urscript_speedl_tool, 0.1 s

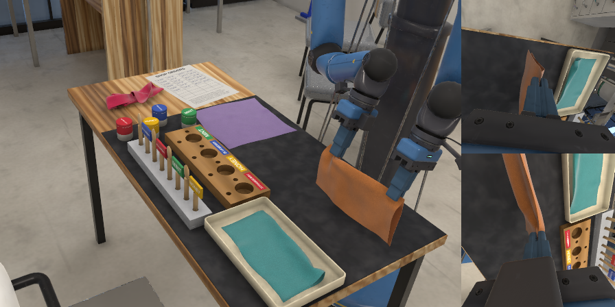R 294 632 978, -29 94 -18, -80 -34 -49, 2. L 392 634 822, -29 94 -17, -80 -34 -50, 2. Base. Camera 790, 3 56 83, 100 -6 0

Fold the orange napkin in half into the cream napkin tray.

speedl(in_tool([0.000, 0.000, 0.000, 0.00, 0.00, 0.00]), a=5) # right
rq_move(241) # right
speedl(in_tool([0.000, 0.000, 0.000, 0.00, 0.00, 0.00]), a=5) # left
rq_move(243) # left
set_base([0.000, 0.000, 0.00])
